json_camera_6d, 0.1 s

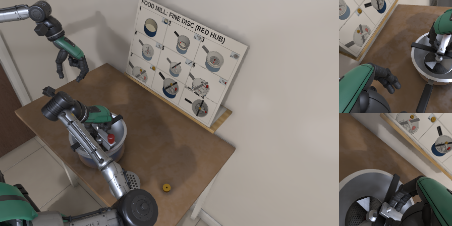R -238 57 825, -6 69 72, 69 -49 53, 17, tips 15 31 124, 23 62 125, 7 63 125, -10 43 56, -22 42 51. L -353 -131 860, -29 83 48, -93 -12 -36, 40, tips 15 -19 125, 24 -74 125, 6 -74 126, -10 -40 66, -21 -39 59. Base. Camera 804, 10 -67 -74
{"right": {"position": [-0.238, 0.057, 0.825], "rotation": [-0.721, -0.530, 0.445, 0.690, -0.494, 0.529], "gripper": 0.017, "thumb": [0.015, 0.031, 0.124], "index": [0.023, 0.062, 0.125], "middle": [0.007, 0.063, 0.125], "ring": [-0.010, 0.043, 0.056], "little": [-0.022, 0.042, 0.051]}, "left": {"position": [-0.353, -0.131, 0.860], "rotation": [0.241, 0.546, -0.802, -0.926, -0.118, -0.359], "gripper": 0.040, "thumb": [0.015, -0.019, 0.125], "index": [0.024, -0.074, 0.125], "middle": [0.006, -0.074, 0.126], "ring": [-0.010, -0.040, 0.066], "little": [-0.021, -0.039, 0.059]}, "base": [0.000, 0.000, 0.000]}

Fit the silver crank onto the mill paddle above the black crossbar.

{"right": {"position": [-0.238, 0.058, 0.826], "rotation": [-0.722, -0.528, 0.446, 0.689, -0.493, 0.531], "gripper": 0.018, "thumb": [0.015, 0.029, 0.124], "index": [0.023, 0.063, 0.125], "middle": [0.007, 0.064, 0.125], "ring": [-0.010, 0.041, 0.056], "little": [-0.021, 0.041, 0.052]}, "left": {"position": [-0.353, -0.131, 0.860], "rotation": [0.241, 0.546, -0.802, -0.926, -0.118, -0.359], "gripper": 0.040, "thumb": [0.015, -0.019, 0.125], "index": [0.024, -0.074, 0.125], "middle": [0.006, -0.074, 0.125], "ring": [-0.010, -0.041, 0.066], "little": [-0.021, -0.039, 0.059]}, "base": [0.000, 0.000, 0.000]}
